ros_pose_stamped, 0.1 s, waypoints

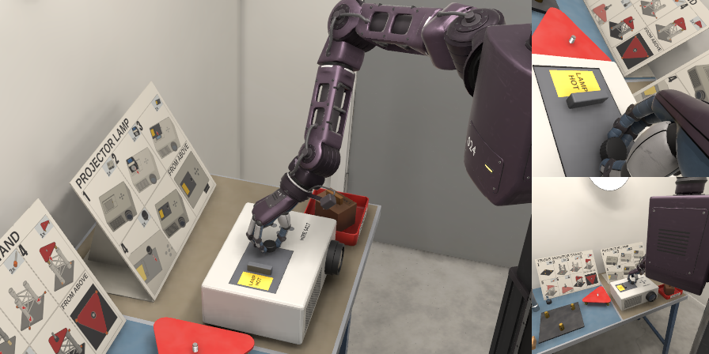R 376 -282 925, 0 0 -100, 99 10 0, 18, tips 13 24 104, 21 54 105, 5 55 104, -8 36 47, -18 35 42. Base. Camera 641 911 1926, -17 -81 -57, -98 19 2
pose: {position: {x: 0.3757, y: -0.2823, z: 0.9252}, orientation: {x: -0.671, y: -0.742, z: 0.000, w: 0.002}}
gripper: {position: 0.0179}
thumb: {thumb_x: 0.0128, thumb_y: 0.0241, thumb_z: 0.1038}
index: {index_x: 0.0206, index_y: 0.0544, index_z: 0.1048}
middle: {middle_x: 0.0054, middle_y: 0.0548, middle_z: 0.1045}
ring: {ring_x: -0.0083, ring_y: 0.0358, ring_z: 0.0470}
little: {little_x: -0.0183, little_y: 0.0348, little_z: 0.0425}
base: {forward: 0.0000, left: 0.0000, turn_left: 0.000}

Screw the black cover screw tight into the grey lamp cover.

pose: {position: {x: 0.3769, y: -0.2824, z: 0.9253}, orientation: {x: -0.857, y: -0.515, z: 0.003, w: 0.000}}
gripper: {position: 0.0037}
thumb: {thumb_x: 0.0150, thumb_y: 0.0433, thumb_z: 0.0977}
index: {index_x: 0.0185, index_y: 0.0440, index_z: 0.1017}
middle: {middle_x: 0.0047, middle_y: 0.0458, middle_z: 0.1015}
ring: {ring_x: -0.0084, ring_y: 0.0353, ring_z: 0.0473}
little: {little_x: -0.0178, little_y: 0.0340, little_z: 0.0429}
base: {forward: -0.0001, left: 0.0000, turn_left: 0.000}
